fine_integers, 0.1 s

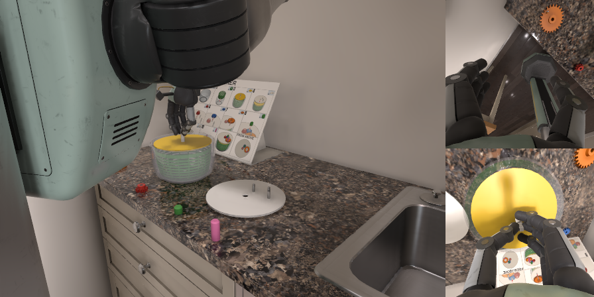R 561 19 150, 7 14 -99, 49 86 16, 3, tips 0 -9 144, 23 1 144, 0 11 147, -23 1 144. L 445 363 209, 0 2 -100, 9 -100 -2, 109, tips 0 64 145, 23 -63 147, 0 -62 147, -23 -63 147. Base. Camera -290 -370 386, 91 28 -31, 29 -96 -2
56115,1912,15028,7882,29940,2478,271,0,-914,14437,2303,135,14376,0,1126,14714,-2303,135,14376,44546,36270,20892,-31194,-1437,59,10918,0,6441,14478,2303,-6272,14662,0,-6246,14693,-2303,-6280,14671,0,0,0

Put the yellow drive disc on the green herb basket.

56070,1723,14748,7455,29936,2802,0,0,-61,14074,2303,121,14379,0,-258,14076,-2303,121,14378,44521,36238,20912,-31198,-1436,59,10969,0,6450,14500,2303,-6308,14654,0,-6303,14698,-2303,-6339,14675,-9,-21,-2
